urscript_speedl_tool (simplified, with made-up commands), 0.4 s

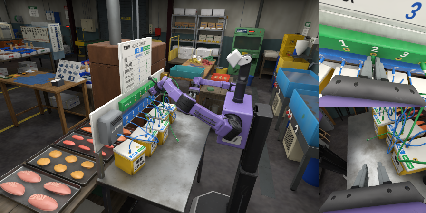R 308 700 1645, -35 64 -68, -89 -1 45, 28. L -99 548 1335, -73 61 29, 37 0 93, 12. Base. Camera 929, 1 43 90, 100 -3 0

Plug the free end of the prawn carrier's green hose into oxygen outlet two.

right: speedl(in_tool([0.000, 0.000, 0.000, 0.00, 0.00, 0.00]), a=5)
right: rq_move(178)
left: speedl(in_tool([0.012, 0.000, 0.019, 0.00, 0.00, 0.00]), a=5)
left: rq_move(254)
set_base([0.000, 0.000, 0.000])
